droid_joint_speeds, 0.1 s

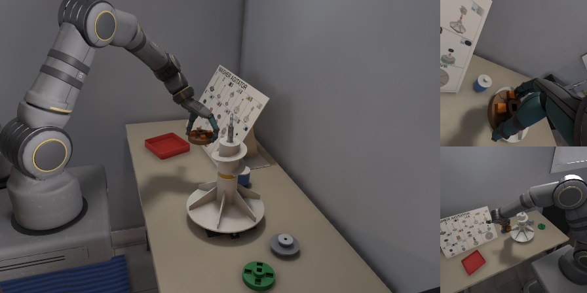R joints -32 27 13 100 -51 61 112, 455 225 195, 0 0 -100, 77 -64 0, 70, tips 12 -4 105, 18 78 105, 3 78 105. Torso joints 499. Base. Camera 193 -678 657, 30 83 -47, 95 -31 5

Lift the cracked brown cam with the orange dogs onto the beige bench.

[-0.28, 0.64, -0.10, -0.22, -0.22, -0.16, 0.50, 0.31, 0.000, 0.000, 0.000, 0.000, 0.000, 0.000, 0.000, 0.000, 0.000, 0.000, 0.000, 0.000, 0.00]
